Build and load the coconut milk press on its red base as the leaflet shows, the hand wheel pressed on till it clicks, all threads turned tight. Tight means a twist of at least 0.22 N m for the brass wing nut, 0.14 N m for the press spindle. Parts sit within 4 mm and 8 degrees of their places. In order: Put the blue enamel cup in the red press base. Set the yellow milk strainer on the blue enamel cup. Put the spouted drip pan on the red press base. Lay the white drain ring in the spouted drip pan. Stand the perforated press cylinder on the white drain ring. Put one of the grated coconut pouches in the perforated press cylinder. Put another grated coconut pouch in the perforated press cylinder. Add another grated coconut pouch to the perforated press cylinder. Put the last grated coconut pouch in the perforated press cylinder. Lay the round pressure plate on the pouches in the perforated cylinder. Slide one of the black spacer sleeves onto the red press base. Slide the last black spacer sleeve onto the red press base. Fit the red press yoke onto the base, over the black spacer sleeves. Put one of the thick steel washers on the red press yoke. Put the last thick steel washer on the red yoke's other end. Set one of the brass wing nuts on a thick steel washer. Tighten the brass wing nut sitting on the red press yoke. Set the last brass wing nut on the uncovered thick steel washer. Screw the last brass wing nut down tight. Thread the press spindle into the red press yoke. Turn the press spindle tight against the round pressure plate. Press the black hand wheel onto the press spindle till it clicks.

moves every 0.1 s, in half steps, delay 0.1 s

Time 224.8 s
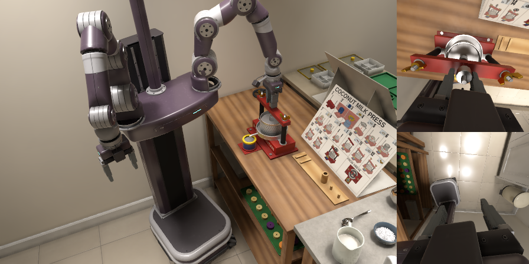C539 R416690436500600500417501444078e413582484 L561717554501600500528500404038e531596553

L509500491
L531500501
L544500511
L550500512
L536498513
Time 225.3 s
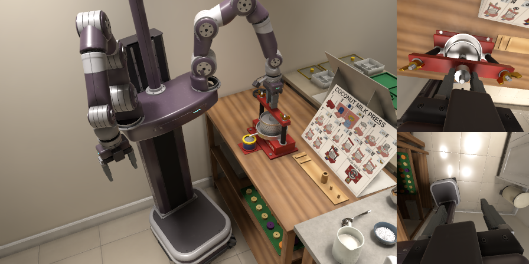C539 R416690436501600500417501444078e413582484 L564717553500600500528500404038e533597553

L515498515
L486500508
L467500498
L451500489
L449500490
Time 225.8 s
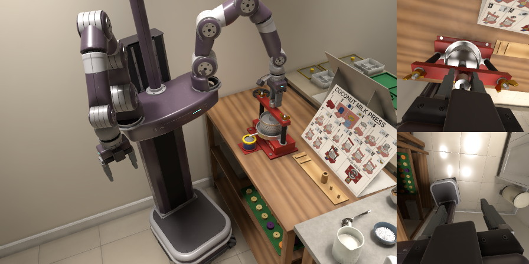C539 R416690436500600500417501444078e413582484 L566717555500600500528500404038e534597554

L460498489
L480498487
L509500491
L531500501
L542500510
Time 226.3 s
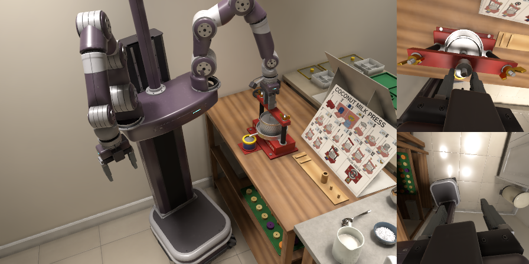C539 R416690436501600500417501444078e413582484 L560717552501600500528500404037e531596552

L549500511
L536500513
L516500516
L488500509
L467498498
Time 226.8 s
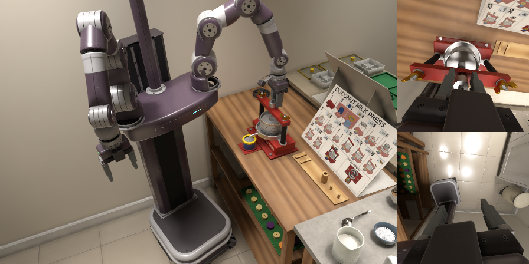C539 R416690436501600500417501444078e413582484 L569718555500600500528500404037e535598554

L451498489
L447498489
L461498487
L481500485
L509500491
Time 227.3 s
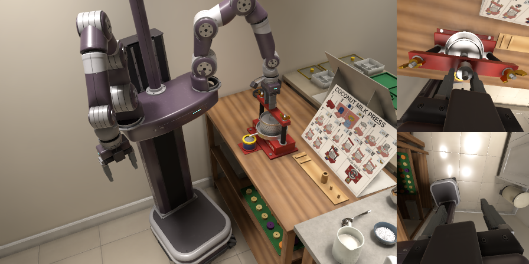C539 R416690436500600500417501444078e413582484 L559718553500600500528500404037e531596553

L530500503
L544498511
L550498512
L536500513
L515500515
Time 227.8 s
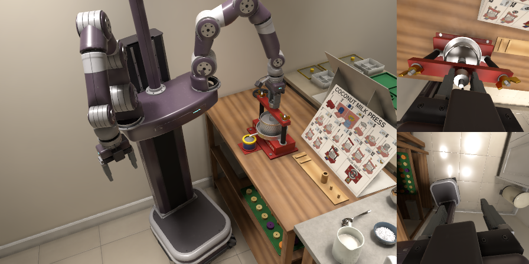C539 R416690436501600500417501444078e413582484 L566718554500600500528500404038e535598553

L488500509
L467498498
L464498491
L479498493
L494500494
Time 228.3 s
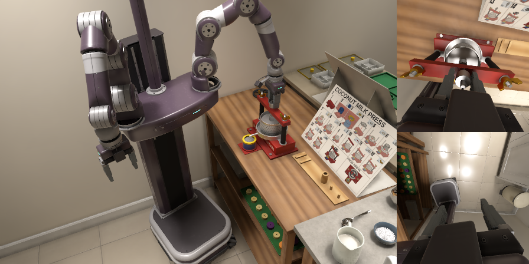C539 R416690436500600500417501444078e413582484 L565718554500600500528500404038e533598554

L499500497
hold
hold
hold
L499496497
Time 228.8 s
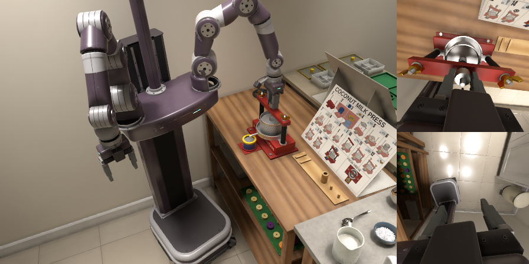C539 R416690436501600500417501444078e413582484 L564718554500600500528500404037e533598554

L504496493
L521498500
L535498508
L527498513
L507500513
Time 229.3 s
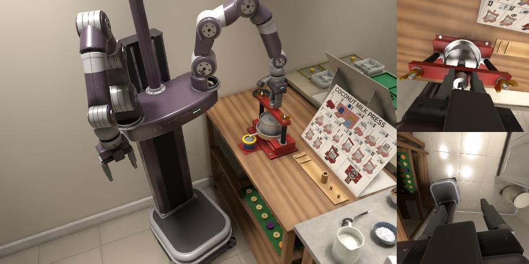C539 R416690436501600500417501444078e413582484 L568718554500600500528500404037e535598554

L479500504
L460498494
L449498490
L451498489
L468500487
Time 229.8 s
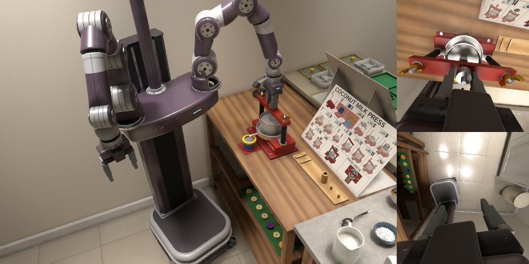C539 R416690436500600500417501444078e413582484 L562718554501600500528500404038e533597554

L491500488
L519498495
L538498505
L549500511
L546500512
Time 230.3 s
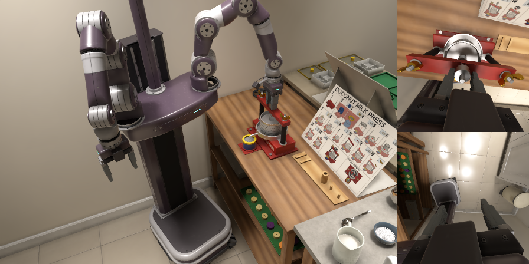C539 R416690437501600500417501444078e413582484 L564718553500600500528500404038e533598553

L529500514
L507498513
L479498504
L460498494
L449500490
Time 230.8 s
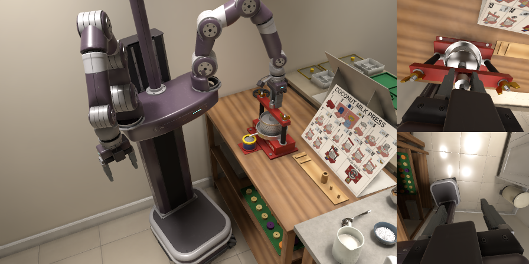C539 R416690436500600500417501444078e413582484 L567718555501600500528500404038e535599554

L451500489
L468500487
L491498488
L518498496
L537500504
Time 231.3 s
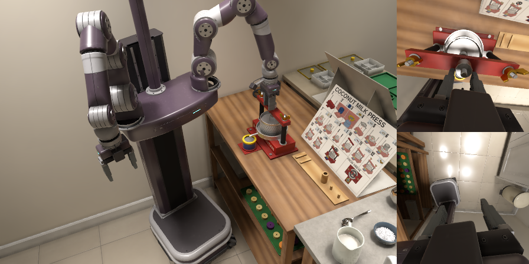C539 R416690436501600500417501444078e413582484 L560718552501600500528500404037e532597552

L549500511
L548500513
L530500512
L505500512
L478498506
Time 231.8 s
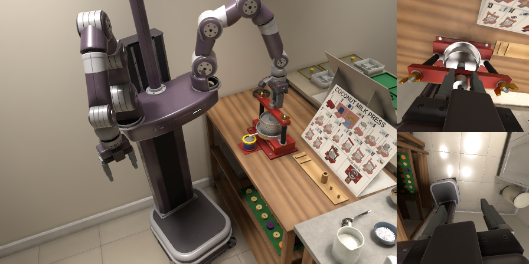C539 R416690436501600500417501444078e413582484 L569719555500600500528500404037e536599554

L461498496
L449500490
L451498489
L468498487
L492498486
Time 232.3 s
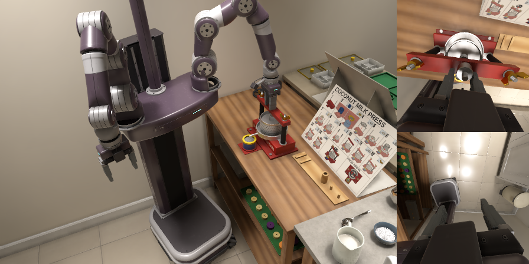C539 R416690436500600500417501444078e413582484 L560719553501600500528500404037e532597553

L519500495
L536500506
L549500511
L546500512
L529500514
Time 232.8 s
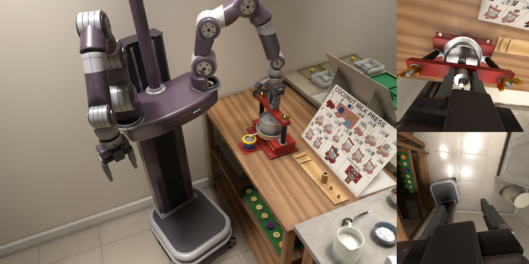C539 R416690436501600500417501444078e413582484 L566719554500600500528500404038e535599553

L505500512
L479500504
L463498496
L468498491
L486498492
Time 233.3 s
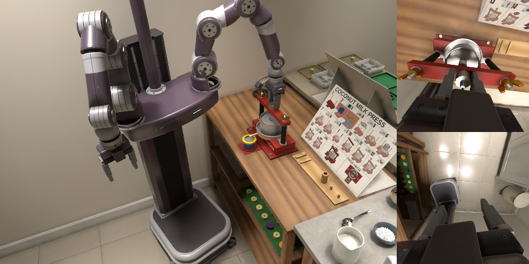C539 R416690436500600500417501444078e413582484 L565719554501600500528500404037e535599554

hold
hold
hold
hold
L498500499500500500463
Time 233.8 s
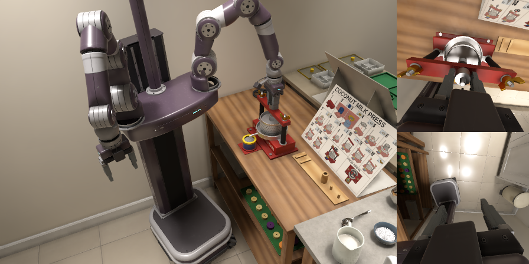C539 R416690436501600500417501444078e413582484 L564719554500600500528500404037e534598554

hold
hold
hold
L498498499500504500500
L498498499500522500500
L498498499500542500500
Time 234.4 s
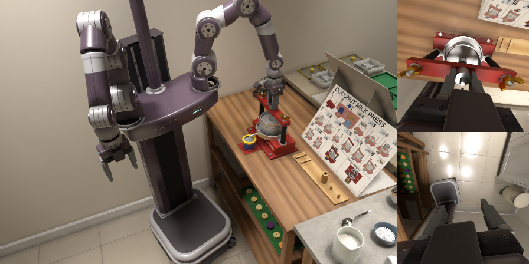C539 R416690436501600500417501444078e413582484 L564719554500600500527500404033e534598553

L498498499500554500500
L500498500500556500500
L498498499500556500500
L498498499500554500500
L498498499500554500500
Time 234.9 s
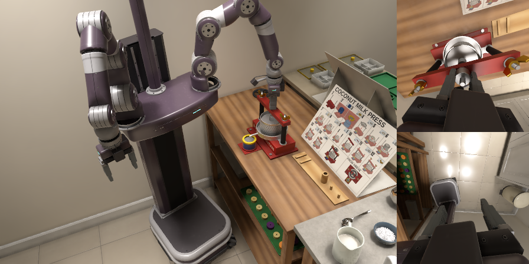C539 R416690436501600500417501444078e413582484 L564719554500600500482500402033e535599554

L498498499500554500500
L498498499500542500500
L498498499500500500500
hold
hold
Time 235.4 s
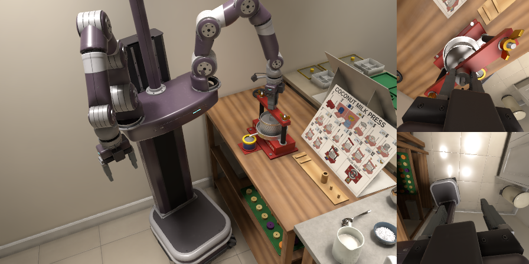C539 R416690436501600500417501444078e413582484 L564720554500600500451500413033e535599554

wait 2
L498498499500500500500
L498498499500506500500
L498498499500512500500
L498498499500512500500
hold
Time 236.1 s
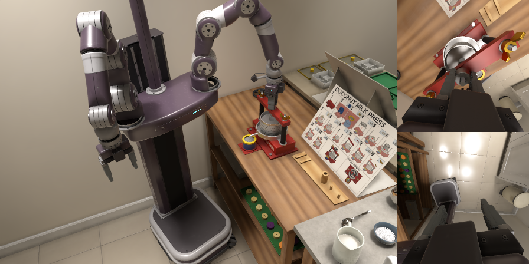C539 R416690436501600500417501444078e413582484 L564720554500600500451500413033e535599554

hold
L498498499500502500519
hold
hold
hold
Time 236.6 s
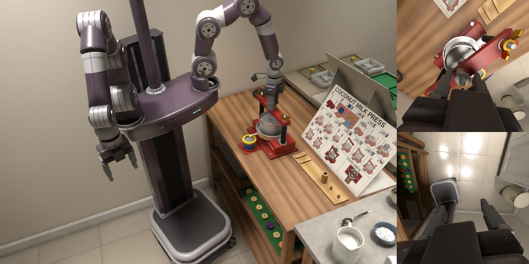C539 R416690436501600500417501444078e413582484 L564720554500600500449500414052e535599554

L499496502
L499478502
L499456502
L507434513500496500500
L516430529500492500500
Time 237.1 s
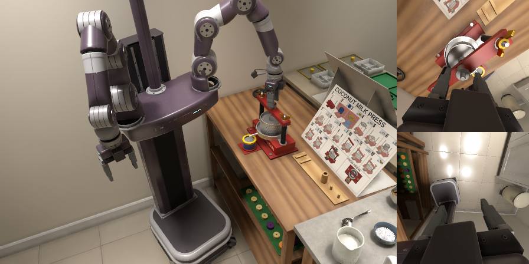C539 R416690436500600500417501444078e413582484 L564713554500600500448500414052e531596554

L537466560500488500500
L554512588500486500500
L564542602502484501500
L564550602502484501500
L562552601503484499500
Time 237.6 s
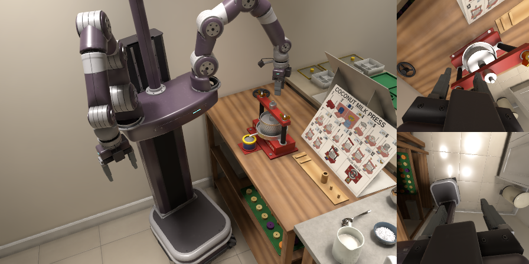C539 R416690436501600500417501444078e413582484 L576712573500600499459499409052e534597562

L560550602503486499500
L551550605501484498500
L543552607501484498500
L527556611504482497500
L507556614504484497500
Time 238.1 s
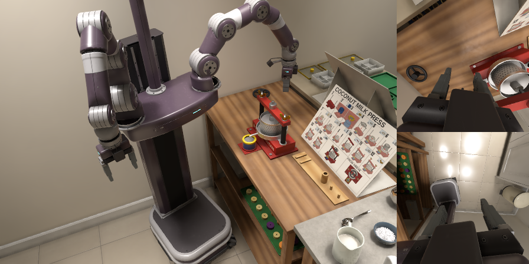C539 R416690436501600500417501444078e413582484 L590725600499600498472498404052e548614579

L485554613504484497500
L468552610503482499500
L454552610503482499500
L447552608503484499500
L443552606503486499500
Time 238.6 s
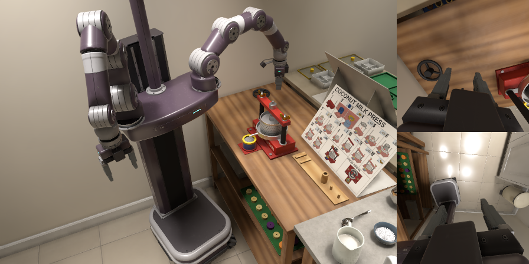C539 R416690436501600500417501444078e413582484 L584740628499600499487499401052e547630597

L444550604503484499500
L446550600503484499500
L450546593503486499500
L460536572503490499500
L471524548503492499500
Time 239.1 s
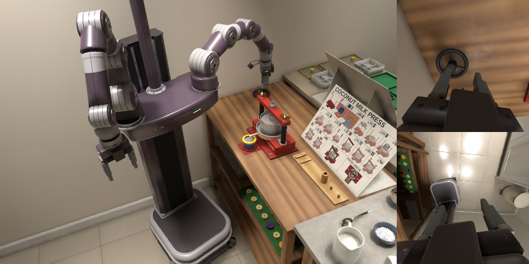C539 R416690437501600500417501444078e413582484 L571752654500600499499499400052e539647612

L485510523
L493502508
hold
hold
hold
hold
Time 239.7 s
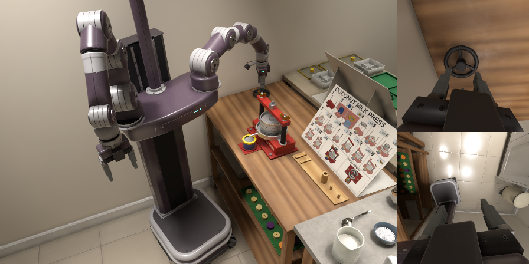C539 R416690437501600500417501444078e413582484 L568754659500600500502500400052e536652616

L499500497
L500500496
hold
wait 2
L500516504
L500536509
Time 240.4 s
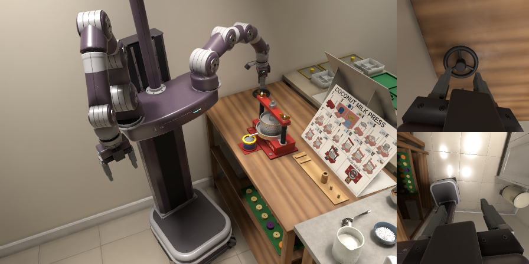C539 R416690437501600500417501444078e413582484 L568755658500600500502500400052e536652615

L501550507
L501552503
L500542500
L498526499
L498512499
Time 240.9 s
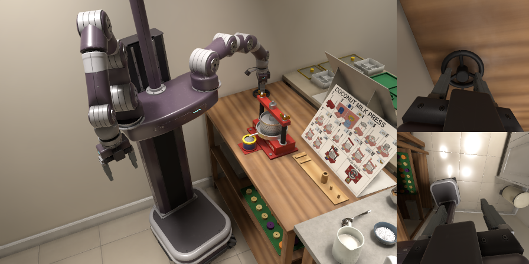C539 R416690437501600500417501444078e413582484 L568766660500600500502500400052e536666616

hold
L499498497
hold
hold
L499498497500502500460
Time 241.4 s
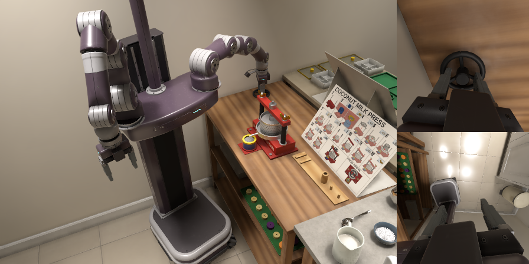C539 R416690437501600500417501444078e413582484 L568768660500600500502500400052e536668616

L499498497500502500460
L498498499500500500460
L498498499500500500490
L499494497500500500490
L507480488500498500490
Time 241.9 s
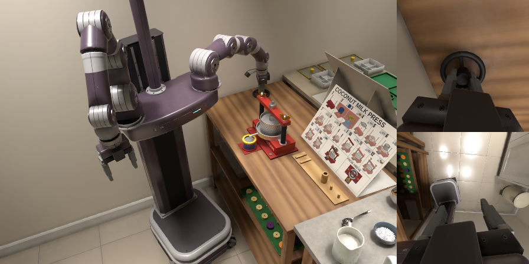C539 R416690437501600500417501444078e413582484 L568768660500600500501500400029e536668616

L516462472500496500500
L530446443500492500500
L540436417500488500500
L548430403500486500500
L551430398497486501500
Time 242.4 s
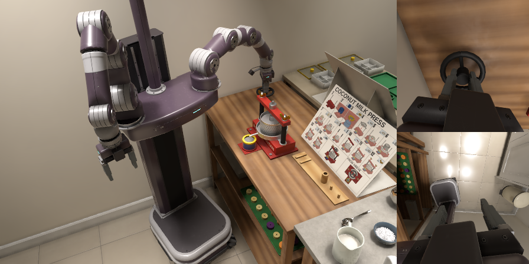C539 R416690437500600500417500444078e413582484 L574758650500600501507501400029e541652611

L553430397497486501500
L552430399497486501500
L548430398497484501500
L543428395497484501500
L527426394498484499500
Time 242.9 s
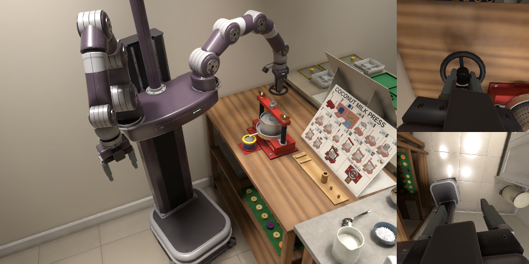C539 R416690437500600500417500444078e413582484 L587741624500600501520501402029e549632596

L511424391498484499500
L490424391497484501500
L473424393497486501500
L457426398497486501500
L445428402497484501500
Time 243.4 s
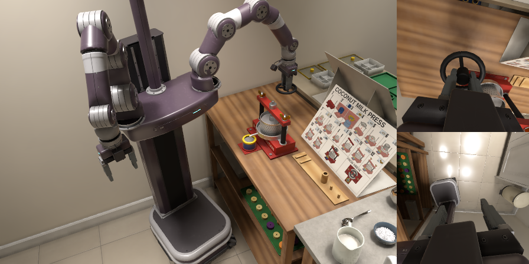C539 R416690436500600500417500444078e413582484 L589722597501600501534500406029e546612578

L439430404498484503500
L437432403498486503500
L437432403499486502500
L437438403497484501500
L441460412496486503500
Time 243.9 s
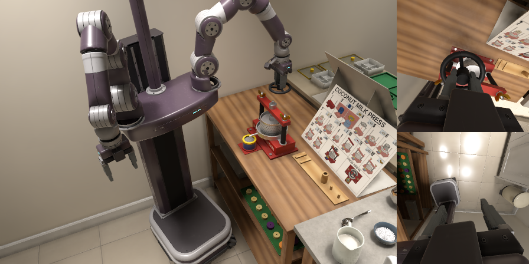C539 R416690436500600500417500444078e413582484 L574704572501600501546501411029e530593562

L451488424496488503500
L471518454496492503500
L489536482499496502500
L500528500
hold
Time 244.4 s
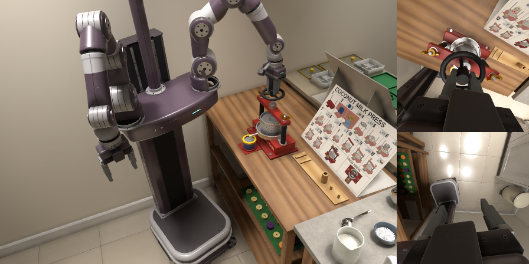C539 R416690436501600500417501444078e413582484 L564703556500600500554500416029e523589555

hold
hold
hold
hold
hold
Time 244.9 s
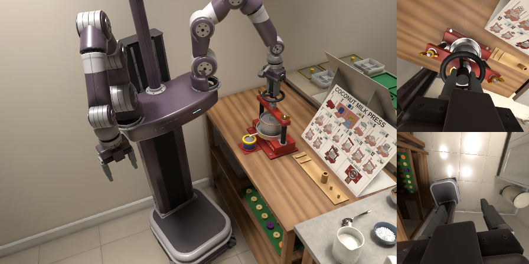C539 R416690436501600500417501444078e413582484 L564704557500600500554500416029e524590555

hold
hold
L497506489
L496514479
L497514485498502499500
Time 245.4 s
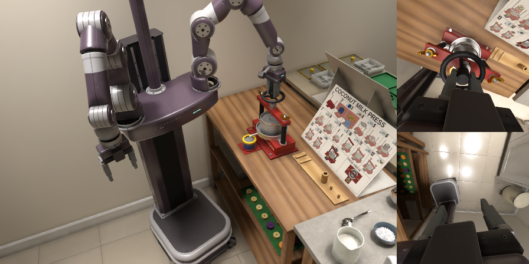C539 R416690436501600500417501444078e413582484 L564705555500600500554500416029e524590554

L498510495
L498508499
L498508499
L500506500
L500504500
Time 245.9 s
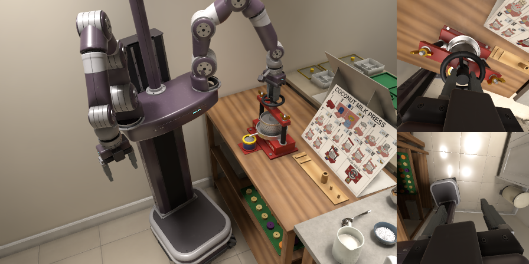C539 R416690436501600500417501444078e413582484 L564709554500600500554499416029e526592553

hold
hold
L497498501
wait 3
L500504500
L500508500
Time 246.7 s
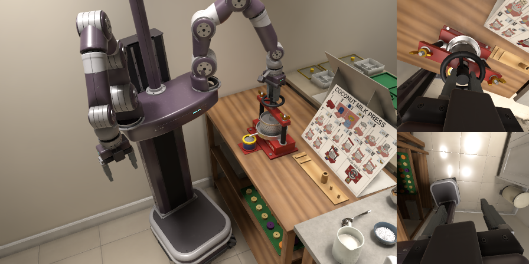C539 R416690436501600500417501444078e413582484 L564709554500600500554499416029e527592554

L500510500
L498510499
L497510501
L499512502
L499514502
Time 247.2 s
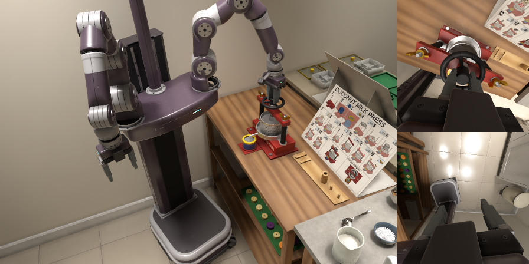C539 R416690436501600500417501444078e413582484 L564712554500600500554500416029e529594553

L499518502
hold
L500518500
hold
hold
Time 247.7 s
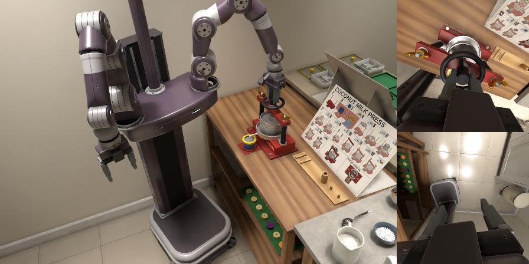C539 R415690436501600500417501444078e413582484 L564712554501600500554500416029e529594554

hold
L499516502
L499508502
L499500502
L499496502
L499492502500500500500
hold
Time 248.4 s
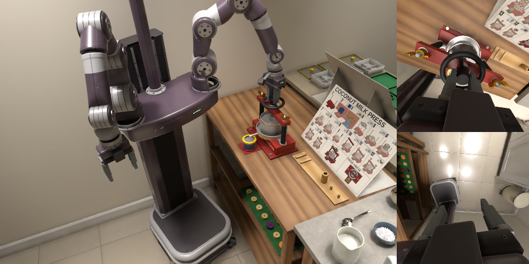C539 R416690436501600500417501444078e413582484 L564712554500600500554500416029e529594554

hold
L497498501
hold
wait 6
L497498501500500500540
L497498501500500500540
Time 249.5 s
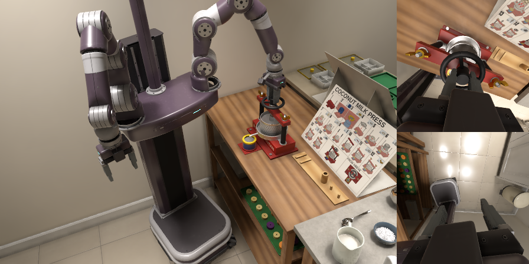C539 R416690436501600500417501444078e413582484 L564712554501600500554500416029e529594553

L500498500500500500540
L500500500500500500521
hold
hold
hold
L498486499
